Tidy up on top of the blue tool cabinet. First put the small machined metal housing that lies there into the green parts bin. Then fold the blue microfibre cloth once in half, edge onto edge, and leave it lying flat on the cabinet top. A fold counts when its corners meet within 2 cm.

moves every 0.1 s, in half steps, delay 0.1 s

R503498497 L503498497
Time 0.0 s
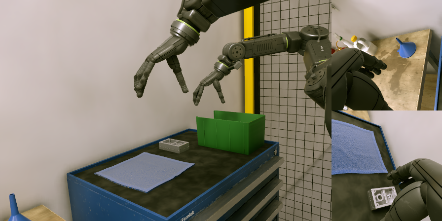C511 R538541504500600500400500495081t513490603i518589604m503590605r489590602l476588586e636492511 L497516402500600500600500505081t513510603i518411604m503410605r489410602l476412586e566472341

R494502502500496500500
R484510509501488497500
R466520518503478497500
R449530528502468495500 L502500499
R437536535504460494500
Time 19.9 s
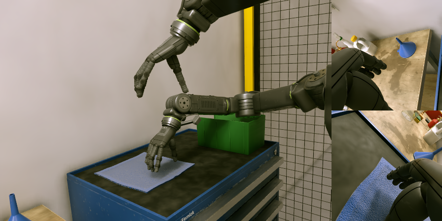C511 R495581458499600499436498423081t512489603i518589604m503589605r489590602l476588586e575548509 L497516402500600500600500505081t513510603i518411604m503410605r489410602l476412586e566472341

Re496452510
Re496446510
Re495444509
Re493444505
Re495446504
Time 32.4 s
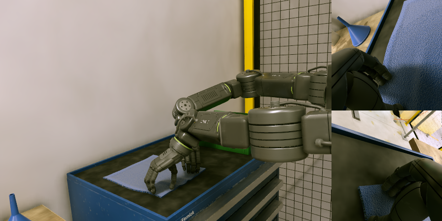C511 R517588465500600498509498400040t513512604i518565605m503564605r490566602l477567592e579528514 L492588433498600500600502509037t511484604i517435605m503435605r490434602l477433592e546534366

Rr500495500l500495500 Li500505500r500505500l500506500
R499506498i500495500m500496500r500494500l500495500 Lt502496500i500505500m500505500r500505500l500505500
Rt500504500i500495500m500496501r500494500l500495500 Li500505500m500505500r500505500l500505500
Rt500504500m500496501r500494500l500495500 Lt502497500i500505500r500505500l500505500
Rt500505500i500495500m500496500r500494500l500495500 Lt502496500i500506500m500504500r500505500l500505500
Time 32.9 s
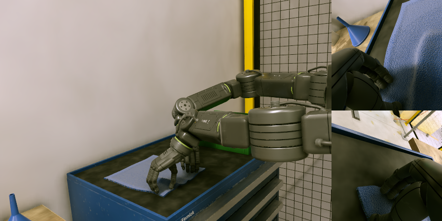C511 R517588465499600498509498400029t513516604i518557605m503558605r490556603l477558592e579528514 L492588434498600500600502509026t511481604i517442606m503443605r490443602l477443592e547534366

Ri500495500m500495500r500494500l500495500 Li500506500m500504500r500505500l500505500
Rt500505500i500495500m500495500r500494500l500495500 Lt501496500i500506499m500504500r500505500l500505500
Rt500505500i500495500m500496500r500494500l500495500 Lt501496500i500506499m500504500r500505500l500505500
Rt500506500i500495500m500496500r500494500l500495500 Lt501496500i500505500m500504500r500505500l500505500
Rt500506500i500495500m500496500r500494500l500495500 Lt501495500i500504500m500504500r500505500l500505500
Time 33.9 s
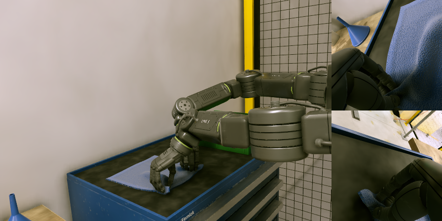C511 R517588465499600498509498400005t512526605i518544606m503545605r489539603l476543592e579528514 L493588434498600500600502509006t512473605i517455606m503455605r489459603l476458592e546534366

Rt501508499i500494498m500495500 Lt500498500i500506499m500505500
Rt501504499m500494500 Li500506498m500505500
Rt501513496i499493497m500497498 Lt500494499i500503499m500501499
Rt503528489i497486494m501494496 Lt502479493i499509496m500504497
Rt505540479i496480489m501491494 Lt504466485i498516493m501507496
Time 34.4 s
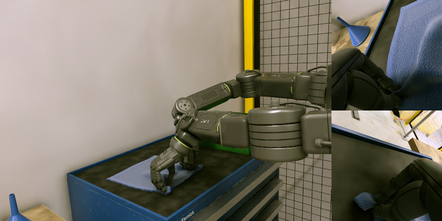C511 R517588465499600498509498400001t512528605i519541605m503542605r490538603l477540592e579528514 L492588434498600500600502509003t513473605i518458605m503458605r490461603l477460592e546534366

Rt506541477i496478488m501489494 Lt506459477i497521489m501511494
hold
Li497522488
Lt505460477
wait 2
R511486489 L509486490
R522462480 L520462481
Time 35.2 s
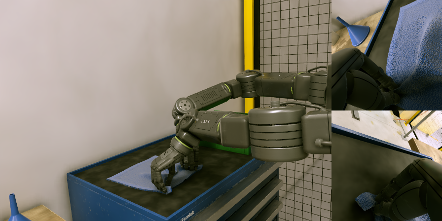C511 R517588465499600498509498400000t512529605i518542605m504542606r490538603l477540592e579528514 L493588434498600500600502509001t513470605i518456606m504458605r490462603l477460592e546534366

R540428466e514492507 L536428466e483446449
R554398453e535474516 L551398455e485408439
R565380447e534470514 L563378448m500511494e494372440
R566376446 L564372445e507360443
R563376448 L562372446e520358448
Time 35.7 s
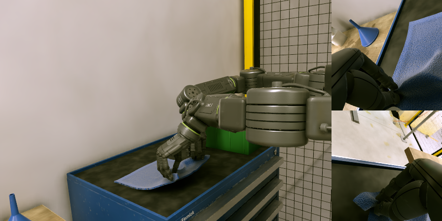C511 R525572457499600499509499400000t512529605i518542605m504542606r490538603l477540592e586524517 L500572427497600500600503509000t513470605i518456606m504458605r490462603l477460592e544516354

R557374450 L557372450e532364452
R552374454 L552372454e544364460
R548376458497502499500 L548374458e557368470
R537384469498504501500 L535382470e562380483
R523396482497504503500 L523394482e562400498
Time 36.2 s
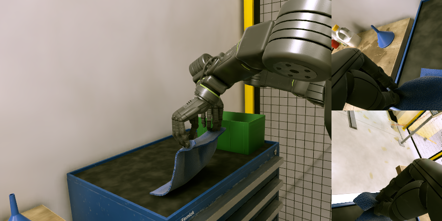C511 R537545448499600498508498400000t512529605i518542605m504542606r490538603l477540592e588518518 L511545417497600500600502509000t513470605i518456606m503459605r490462603l477460592e553488346

R504420498498504505500 L502418499e542440513
R486450512496504506500 L486448512e515484520
R471490525 L470488526e486526530
R460520534499502503500 L460520534
R452534542502504504500 L452536540
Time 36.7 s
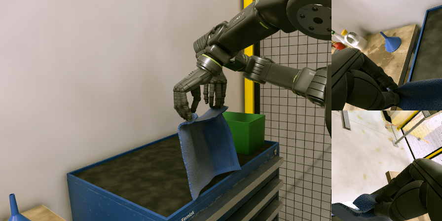C511 R534536451496600496506496400000t512529605i518542605m504542606r490538603l477540592e587516517 L508536420498600500600502509000t513470605i518456606m503459605r490462603l477460592e556484350

R446534547502504506500 L448534546e473564555
R445534549502504506500 L445534549505504502500
R443540550 L443540550509506507500e471576545
R441558551 L442558548517510510500e468584528
R439572551 L442574548523512514500e465600515
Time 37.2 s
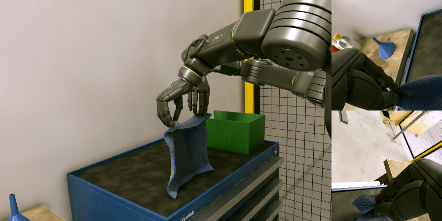C511 R522544461494600497504497400000t512529605i518542605m504542606r490538603l477540592e585518516 L496544430497600503600503507000t513470605i518456606m503459605r490462603l477460592e551497359

R440582553503500501500 L442586548528516516500e463618505
R440586553504498498500 L440590549531516517500e468634502
R440588553 L441590546532516519500e477628507
R441586551504498498500 L443588545531516517500e490612513
R450574542504498498500 L451576538527514517500e496592517
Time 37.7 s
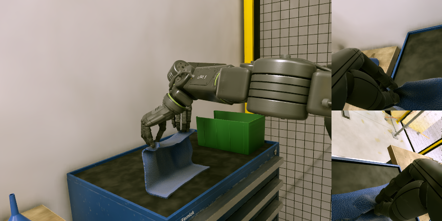C511 R509562472495600497505498400000t512529605i518542605m504542606r490538603l477540592e578521514 L483561441488596523599513498000t513470605i519456606m503459605r490462603l477460592e545521360

R462556533e469512483 L463558531521510513500e503576518
R478534520 L480536519515506509500
R490514508503500501500
hold
hold
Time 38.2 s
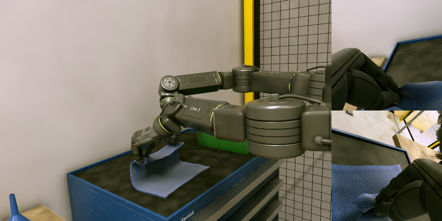C511 R503569476496600499506499400000t512529605i518542605m504542606r490538603l477540592e574523511 L478569446483593533598519495000t513470605i519456606m503459605r490462603l477460592e545531362

R503498497
hold
hold
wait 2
R518504492499498498500 L511502491495496498500
R532510484498494496500 L521506483489492494500
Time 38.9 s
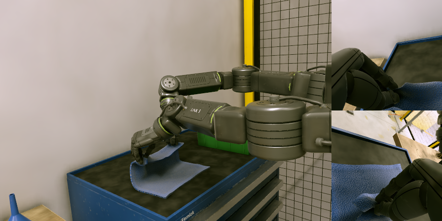C511 R503569476496600499506499400000t512529605i518542605m504542606r490538603l477540592e574523511 L478569446483593533598520495000t513470605i519456606m503459605r490462603l477460592e545531362

R551518477500492494500 L534512473479488487500
R559522471500492494500 L542516465473484483500
R559524471500494494500 L546520464473482481500
R551524472498494496500 L546524464473484483500
R543522473 L542524465477486486500
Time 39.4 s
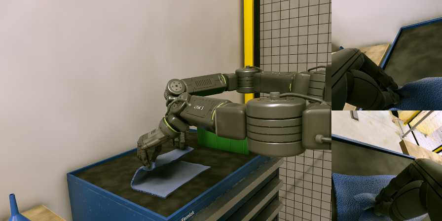C511 R513573472499600499510499401000t512530605i518542605m504543606r490538603l477540592e580525515 L485573440490598518599510502000t513470605i519456606m503459605r490462603l477460592e545529363

R537522474 L538526467480488489500
R533522475 L535526470483490490500
R529520477 L532524474485492491500
R522514484 L522516480
hold
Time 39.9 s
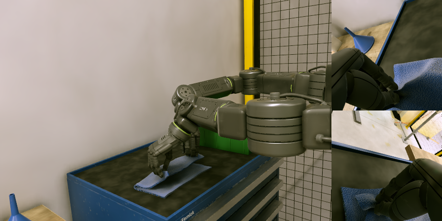C511 R520578467500600498512498401000t512530605i518542605m504543606r490538603l477540592e583526516 L492578434497600505600503509000t513470605i519456606m503458605r490462603l477460592e545530362

L505502491497498499500
hold
hold
L501498497
hold
Rt505536480i497480490m500490494r500502500l500502500 Lt505464481i497521490m501509495r500498500l500498500
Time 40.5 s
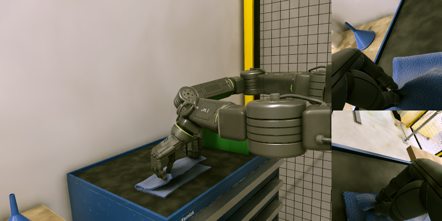C511 R521579466500600498512498401000t512530605i518542605m504543606r490538603l477540592e583526516 L493579433498600503600502510000t513470605i519456606m503458605r490462603l477460592e545530362

Rt503520491i499497498m499500497r499510501l498508501 Lt502481491i498507496m500498498r499490501l498491501
Rt501498498i500510500m499511500r499517500l499516501 Lt500502499i499491500m500487500r499483500l499483501
Rt501490500i499516500m499515500r500517500l500516500 Lt500510500i500486500r500483500l500482500
Rt501486501i499515499m500513500 Lt501512500i500485499m502486500l501489499
Rt500490501i500509500r501506499l501506499 Li500491499m501492500r501494499l501494499
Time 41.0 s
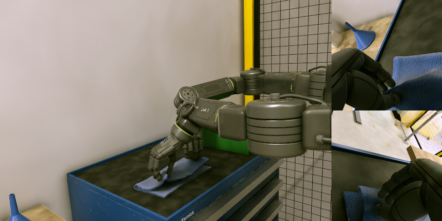C511 R521579467500600498512498401025t513521605i517558605m503559605r489558603l476557592e583526516 L493579433498600503600502510024t513479604i518441606m503443605r489442603l476441592e545530362

Rt500496500i500503500m500502500l501504499 Lt500503500i500498499m501496500
Rt499500500i500499500r500501500 Li500501500
R501488497t500497500i500502500m500502500r500504500l500505500 L503488497503502501500t500503500i500498500m500497500r500496500l500496500
R504470498501502502500t500497500 L503470497507504501500
R508444499500504504500t500496500i500504500m500504500r500504500l500505500e503496503 L502444490510506502500t500505500i500495500m500495500r500495500l500495500e494464474
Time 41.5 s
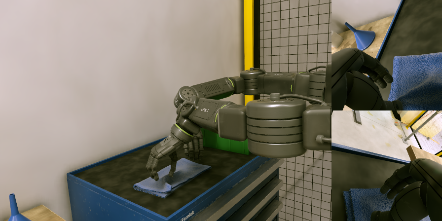C511 R520577467499600498511498401031t513517605i518561606m503561605r490562602l477564592e584526517 L493577433497600505600502509032t513483604i518439605m504438605r490438602l476436592e545529361

R519418499498508510500t500494500i500506500m500506500r500506500l500506500e533484512 L504418483510506502500t500506500i500494500m500494500r500495500l500494500e494440466
R534402499495510513500t500496500i500504500m500504500r500504500l500504500 L506400467r500496500e496416458
R550394501494512516500t500494500i500506500m500506500r500506500l501504500 L507394454500500500500t500506500i500494500m500495500r500495500l500495500e502406458
R560398503492512518500t500497500i500503500m500503500r500502500l500502500 L507396445496498500500i500496500r500496500e507406460
R562404504492512518500t500494500i500506500m500505500r500505500l501503500 L506402441493496499500t500505500i500495500m500495500r500495500l501496500e514408466
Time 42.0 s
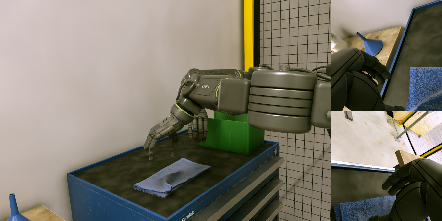C511 R526559467490599495505496400045t512511605i518568606m503568606r489569602l477570592e594524520 L494559427496600508600503507047t513490604i518431605m504431605r490431602l476429592e544514353

R555418503492510516500t500496500i500503500r500503500l500504500 L506414448492496497500r500496500l501497500e516422472
R544434501494508511500t500496500i500504500m500504500r500504500l500502500 L506432456492496497500t500503500i500497500m500497500r500497500l501499500e514442481
R530456500 L505454470r500498500l500499500
R517476499497502503500l500500501 L502476484497498499500
hold
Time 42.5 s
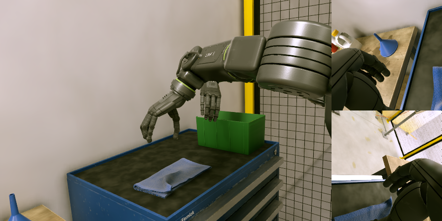C511 R535546468482598492500492400054t512506605i518573606m503573605r489573602l477573592e604526522 L494546419498600504600502509054t512494604i518427605m504427605r490427602l477425592e547502348

Rl500501500
Rl500502500
hold
L504502498t500497500i500503500m500503500r500503500l500502500
L508520508t500495500m500501500r500504500l500504500
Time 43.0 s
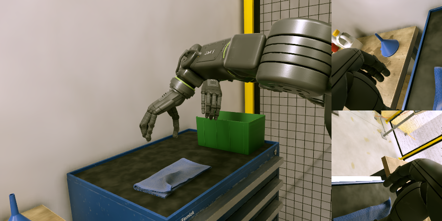C511 R535546468482598491500491400055t512506605i518573606m503573605r489573602l477574592e605526522 L494546419498600503600502509053t512494604i518428605m504428605r490427602l477426592e547502348

L511544521498498501500t501485499i500508500m500504500r500506500l500506500
L517576541497498499500t500496500i500504500m500504500l500502500
L521598556496498500500t500495500i500507500m500507500r500507500l500506500
L524612562496498500500t500493500i500510500m500511500r500511500l500510500e502558573
L525614559496498500500t500490500i500512500m500512500r500512500l500510500e504568576
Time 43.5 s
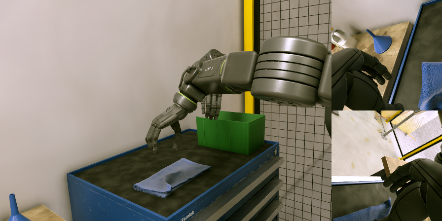C511 R535546468482598491500491400055t512506605i518573606m503573605r489573602l477574592e605526522 L497564429498600501599502511029t513481604i518440605m504439605r490440602l477438592e546510357

L519602546t500494500i500506500m500506500r500505500l500505500e503572559
L515590531t501490498i500506499m500503499r500505500l500505500e500580537
L511578515t500501500i500502500m500502500r500502500l500502500e498572522
L506572504t500499500i500501500m500501500r500503500l500504500e498568512
Re498500501 L498552490t501487496i500508498m500505499e497554497
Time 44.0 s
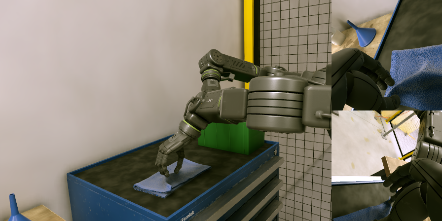C511 R535546468482598491500491400055t512506605i518573606m503573605r489573602l477574592e605526522 L499581434499600500599501511016t513475604i518447605m504444605r490446602l477444592e546524364

L488534477t499501500i500501500m500502500
L483516464t500497500i500502500r500504500l500504500
L479506459t501488496i499506498m500504499r500505500l500505500
L477502455t500499500i500501500m500501500r500502500l500502500
L478498457t499507502i500496501r500497500l500497500
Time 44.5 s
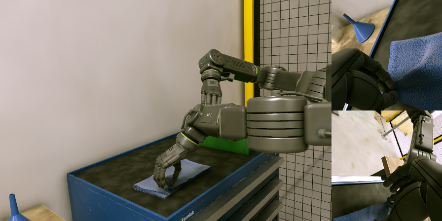C511 R535546468482598491500491400055t512506605i518573606m503573605r489573602l477574592e605526522 L496585428498600500599502511000t514464601i517453604m504449604r490451602l477449592e544528359

L478494457
L480486463
L488458470
L493426477t500503500i500497500m500497500r500497500l500497500
L500396468t500507500i500493500m500493500r500493500l500493500e498442468
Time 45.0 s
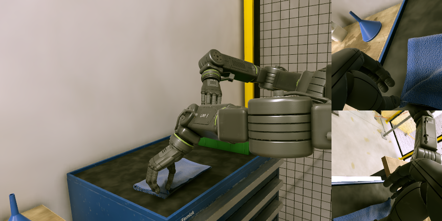C511 R534546468482598491500491400055t512506605i518573606m503573605r489573602l477574592e605526522 L492578421498600500599502511017t512475604i517446605m504446605r490445602l477444592e543526353

L501382452t500503500i500497500m500497500r500498500l500497500e501418456
L502380432t500506500i500494500m500494500r500494500l500494499e507398443
L503388423t500502500i500498500m500498500r500498500l500498499e516390439
L502406428t500508500i500493500m500492500r500492500l500493500e521398448
L503430445t500512500i500489500m500489500r500489500l500489500e523418462
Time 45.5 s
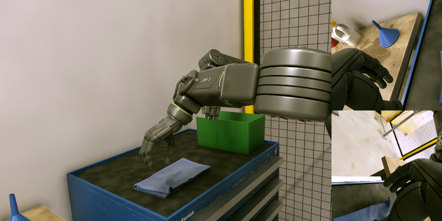C511 R535546468482598491500491400055t512506605i518573606m503573605r489573602l477574592e605526522 L492557410498600500599502511030t512482604i517439605m504439605r489439602l477437592e545507341

L502456464e516450480
hold
hold
hold
hold
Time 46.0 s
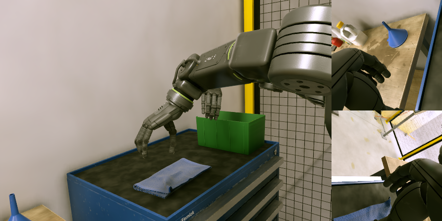C511 R534546468482598491500491400055t512506605i518573606m503573605r489573602l477574592e605526522 L492552406498600500599502511050t512492604i517430605m504430605r489429602l477427592e547500338

hold
L505512513500498500500t500499500i500501500m500501500r500501500l500501500e502496521
L509526531t500497500i500503500m500502500r500503500l500503500e504492542
L511546556503496501500t501493500i500504500m500501500e500508563
L514558574504496500500t500498500i500502500m500502500l500502500e489548567
L517570586505494502500t500495500i500503500r500502500l500502500e483584572
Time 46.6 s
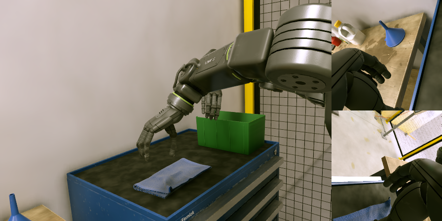C511 R535546468482598491500491400055t512506605i518573606m503573605r489573602l477574592e605526522 L493558413498600501599502513043t513488604i517433605m504431605r489432602l477431592e547501346

L515576589505494502500t501487498i500508499m500505499r500504500l500503500e487594577
L517578586505494502500t500498500i500503500m500504500e495594580
L517578582504494500500t500494499i500504500l500502500e505584585
L514576566502494499500t499505501i500498501e510576576
L510574544498494501500e511574563
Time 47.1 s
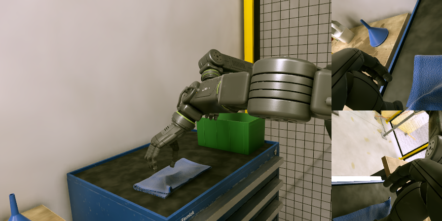C511 R534546468482598491500491400055t512506605i518573606m503573605r489573602l477574592e605526522 L495572429498600503599501517031t513481604i517438605m504436605r489436602l477434592e545519362

L507566523494494500500e512564545
L506556508
L504546500
L503538497498498501500
L503524497
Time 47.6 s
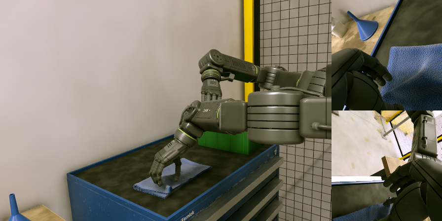C511 R535546468482598491500491400055t512506605i518573606m503573605r489573602l477574592e605526522 L496586434498600500598501520036t512485605i517436606m504436605r489436602l477434592e547529368

Lt500502500i500498500m500498501r500498500l500498500
L499504498t500503500i500497500
L497500497m500498500r500498500
L494500496t501506500i500495500m500495500r500496500l500497500
L494500496t501504500i500497500m500497500r500498500l500498500
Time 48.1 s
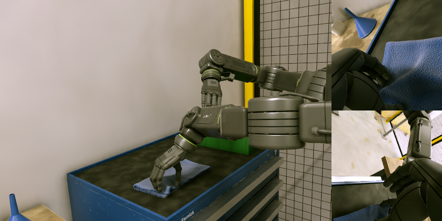C511 R535546468482598491500491400055t512506605i518573606m503573605r489573602l477574592e605526522 L495587434498600500598502520040t512487605i517434606m504434605r489434602l477432592e547530368

L494500496t501508500i500493500m499492500r500495500l501497500
L494500496t501507499i500493499
Lt501507499i501493499m499493499
L498498496l500498500
L501488497m500497500
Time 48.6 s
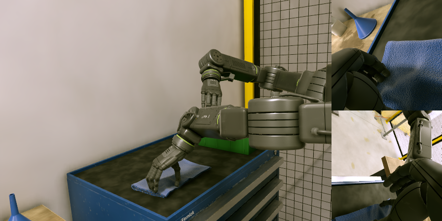C511 R535546468482598491500491400055t512506605i518573606m503573605r489573602l477574592e605526522 L494587433498600500598502520056t513495604i518426605m503427605r489428602l477428592e547530368

L501474497t500496501i500503501m501500501r500504500l500503500
L503460497503502501500t500488501i499508501m501504501
L501446493505504502500t500480499i499512500m500506500
L498430484507504501500t501481497i499511499m500506499r500502500
L492414471507504501500t500508500i500495500m500499500r500495500l500494500
